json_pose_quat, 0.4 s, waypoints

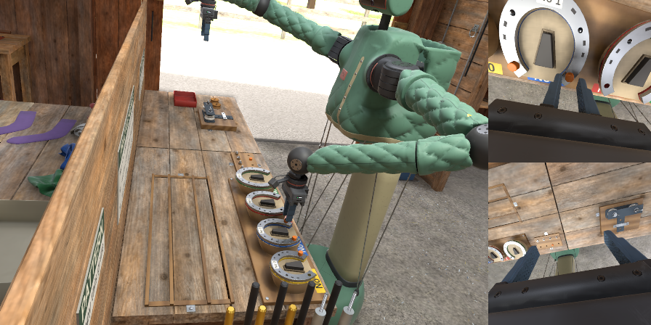R 755 -269 1371, 0 0 -100, 0 -100 0, 110. L 511 509 948, 0 0 -100, -2 -100 0, 26. Base. Camera 977 1530 1664, -24 -86 -44, -97 19 15
{"right": {"position": [0.755, -0.269, 1.371], "rotation": [0.001, 1.000, 0.000, -0.001], "gripper": 0.110}, "left": {"position": [0.511, 0.509, 0.948], "rotation": [0.000, 1.000, -0.010, 0.002], "gripper": 0.026}, "base": [0.000, 0.000, 0.000]}

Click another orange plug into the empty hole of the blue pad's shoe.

{"right": {"position": [0.755, -0.268, 1.370]}, "left": {"position": [0.510, 0.510, 0.938]}}
